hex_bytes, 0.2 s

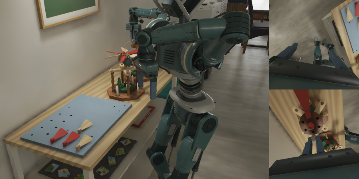R -23 539 2036, -5 100 -6, 85 1 -53, 14. L 35 455 964, 0 100 0, -36 0 93, 110. Base. Camera 1613, -1 42 91, 100 3 0

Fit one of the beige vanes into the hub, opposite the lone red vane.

831800810800800800FFF800800800800800800000800800800
